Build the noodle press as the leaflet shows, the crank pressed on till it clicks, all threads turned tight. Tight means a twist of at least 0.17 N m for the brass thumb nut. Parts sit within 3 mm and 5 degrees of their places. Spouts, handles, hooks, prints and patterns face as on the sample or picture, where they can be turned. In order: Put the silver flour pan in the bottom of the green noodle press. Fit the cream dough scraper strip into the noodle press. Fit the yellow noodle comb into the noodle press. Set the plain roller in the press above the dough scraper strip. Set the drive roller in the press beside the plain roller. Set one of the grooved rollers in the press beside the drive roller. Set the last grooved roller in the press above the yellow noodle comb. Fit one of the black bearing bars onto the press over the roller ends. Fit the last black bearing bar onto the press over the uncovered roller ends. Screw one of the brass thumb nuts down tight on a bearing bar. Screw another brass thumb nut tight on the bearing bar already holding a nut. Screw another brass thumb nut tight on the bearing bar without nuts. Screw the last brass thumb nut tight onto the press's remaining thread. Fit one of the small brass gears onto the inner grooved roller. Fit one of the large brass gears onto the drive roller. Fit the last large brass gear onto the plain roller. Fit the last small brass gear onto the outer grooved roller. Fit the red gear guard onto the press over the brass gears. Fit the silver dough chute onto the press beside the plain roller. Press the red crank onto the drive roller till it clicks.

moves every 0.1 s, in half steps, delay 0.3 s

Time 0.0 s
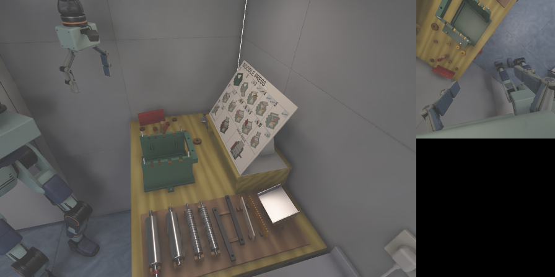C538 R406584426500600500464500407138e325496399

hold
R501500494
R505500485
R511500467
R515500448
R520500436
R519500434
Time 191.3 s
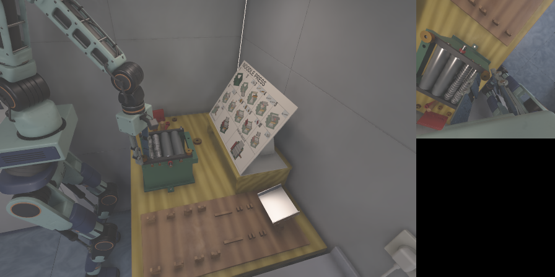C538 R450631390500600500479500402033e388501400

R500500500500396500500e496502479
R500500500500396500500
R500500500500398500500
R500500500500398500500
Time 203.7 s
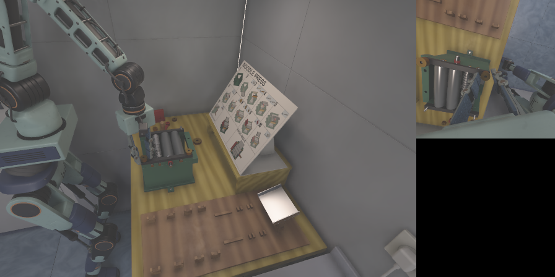C538 R450632391500600499443499418033e388500402

R500500500500398500500
R499500502500398500500
R500500500499398502500
R500500500499398502500
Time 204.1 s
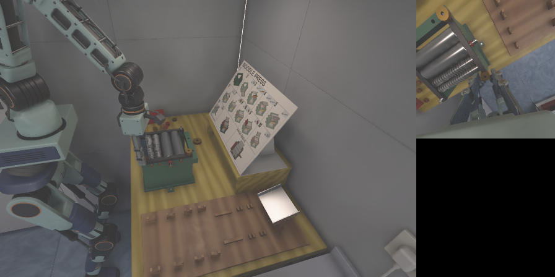C538 R450632391500600499518499402033e387501398

R502500501500396500500
R500500500502398501500
R498500499500396500500
R500500500500398500500
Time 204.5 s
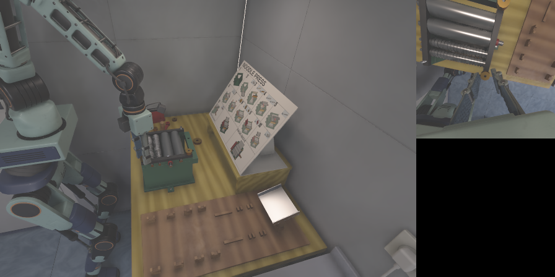C538 R450632391500600499575500434033e387501396

R500500500500396500500
R501500498500400500500
R500500500500420500500
R499500502500446500480e497504482
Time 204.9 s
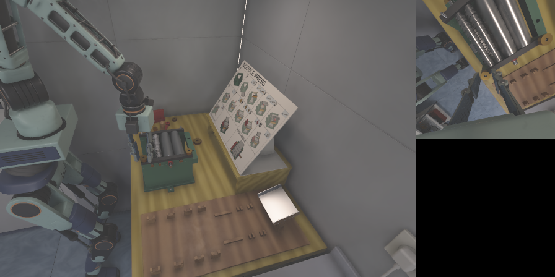C538 R450632391499600499599501516033e386502391

R500502500500490500500
R501502498500534500500
R500500500500570500500
R500500500500592500500
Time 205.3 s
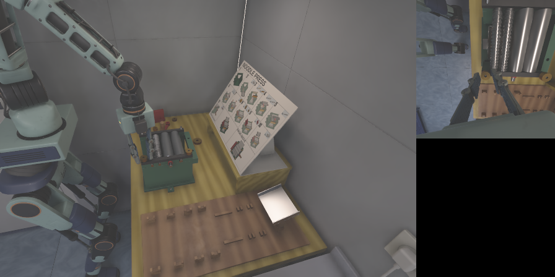C538 R450632390499600499585501552024e386502388

R500500500500602500500
R500500500500602500500
R500500500500602500500
R502500501500602500500
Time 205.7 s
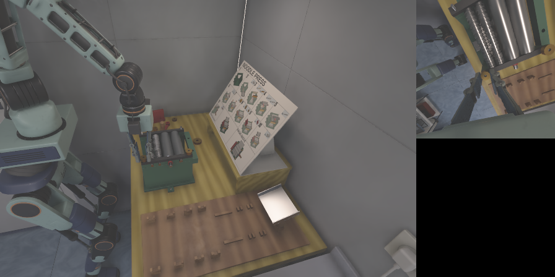C538 R450632390499600499600501502024e386502391

R502500501500600500500
R503500499500602500500
R503500499500602500500
R503500499500602500500
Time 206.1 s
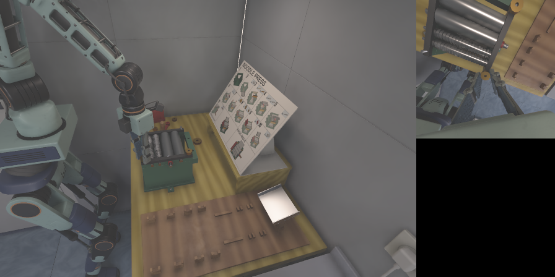C538 R449632391499600499567500426024e387501396

R503500499500602500500e500500507
R503500499500602500500
R504500498500602500500
R504500498498602499500
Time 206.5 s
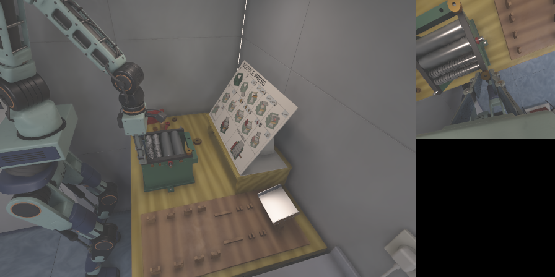C538 R449632391499600500497500400024e388501399

R502500497498602499500
R502500497498602499500
R502500497498602499500
R502500497498602499500
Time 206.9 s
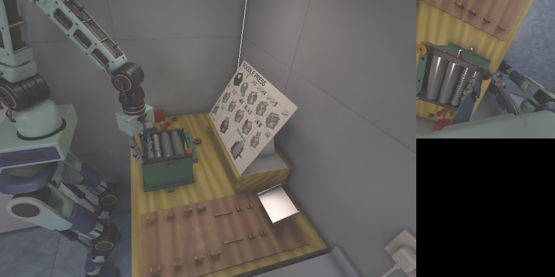C538 R449632391499600500428499431024e388501402

R502500497500602500500
R500500496500600500500
R500500496498592499500
R501500498498582499500
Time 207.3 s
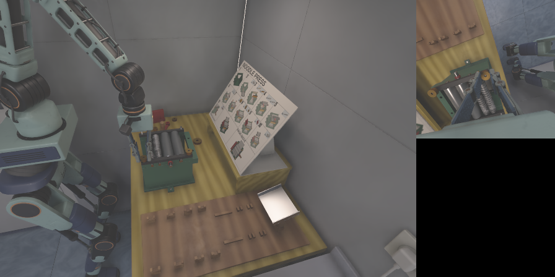C538 R450632391500600500400500499024e389501405

R502500501500572500500e503500502
R502500501500566500500
R503500499500562500500
R503500499500556500500
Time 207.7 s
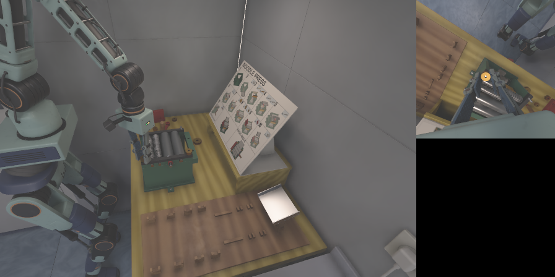C538 R449632391500600500418500557024e389500407

R501500498500548500500
R501500498498544499500
R501500498498538499500
R501500498500532500500
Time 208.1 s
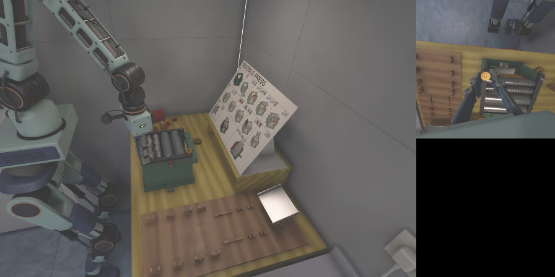C538 R450632391499600500448499586024e390501408

R501500498500520500500
hold
hold
R501500498500518500500
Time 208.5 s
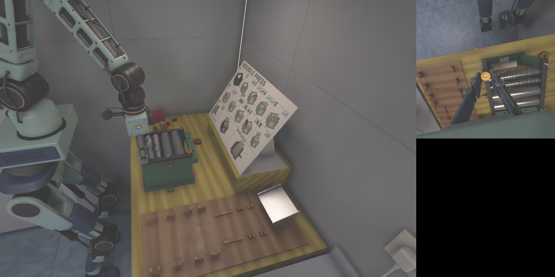C538 R450632391499600500468500595024e390501409

R501500498500534500500
R501500498500536500500
R501500498498532499500
R501500498498520499500
